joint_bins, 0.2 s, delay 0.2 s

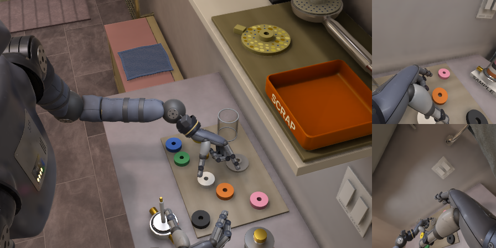R joints -9 28 -5 133 64 -43 60, 428 -85 348, 9 99 -14, 99 -11 -12, 96, tips 15 -12 123, 21 106 124, 4 106 125, -13 107 122, -28 104 102. L joints 2 29 -8 90 61 -43 14, 529 230 92, 8 -65 -76, -99 -13 0, 71, tips 15 12 123, 15 -104 124, 6 -44 75, -10 -40 67, -22 -39 61. Torso joints 904. Camera 379 -590 1140, 5 70 -72, 100 -9 -2

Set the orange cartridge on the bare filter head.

128 128 128 128 128 128 128 255 128 128 128 128 128 128 128 128 128 128 128 128 128 128 128 135 120 122 110 130 136 117 135 128 127 128 128 129 128 128 128 128 128 128 128 128 128 128 128
